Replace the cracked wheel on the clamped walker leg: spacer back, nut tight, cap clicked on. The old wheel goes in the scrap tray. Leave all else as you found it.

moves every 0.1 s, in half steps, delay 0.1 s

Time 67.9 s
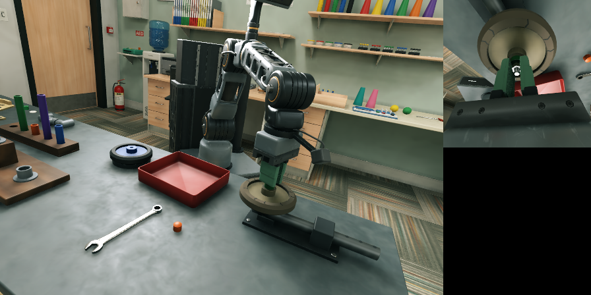C522 R537566365500600500427500431012e517506446

R500500500500496500500
R500500500500468502500
R500500500500430502500
R500500500500406500500
R500500500500394500500
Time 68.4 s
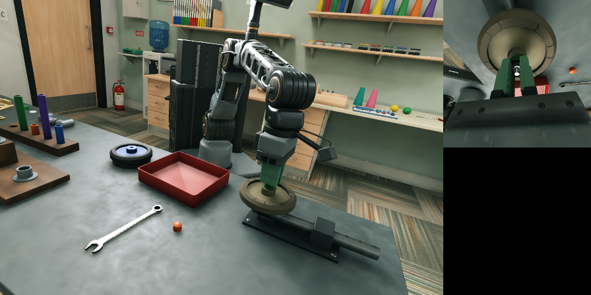C522 R537566365500600500447500415012e517506446

R500500500500390500500
R500500500500388500500
R500500500500388500500
R500500502500390502500
R500500502500390502500
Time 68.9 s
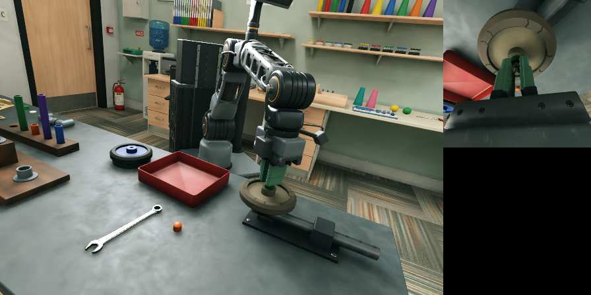C522 R537566364501600500552500415012e517506446

R500500502500388500500
R500500502500388500500
R498500502500388502500
R498500502500388502500
R498500502500390502500
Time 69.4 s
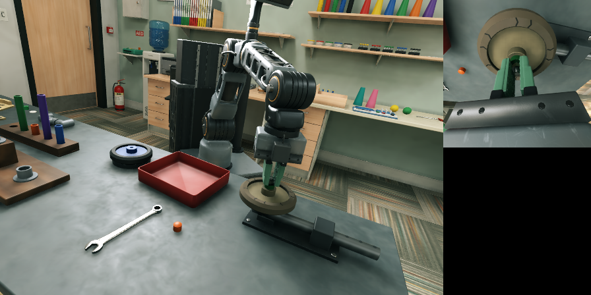C522 R537566364500600500600500491012e517506446

R498500502500390502500
R498498502500388502500
R498498502500388502500
R498498502500390502500
R498498502500390502500
